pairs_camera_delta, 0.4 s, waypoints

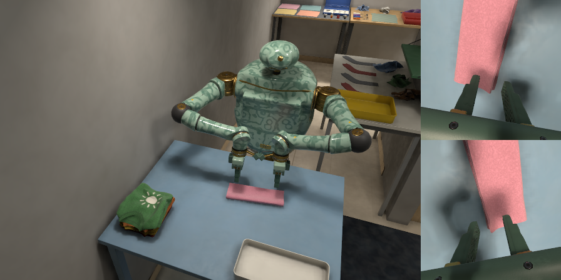R 125 171 1434, -3 90 44, -21 43 -88, 36. L 301 192 1402, -2 90 44, 20 -43 88, 35. Base. Camera 1072, -2 -80 -60

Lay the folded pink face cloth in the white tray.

R: position x=-1 y=+43 z=+25 | L: position x=+0 y=+42 z=+26 | base forward=+0 left=+0 turn_left=+0.0
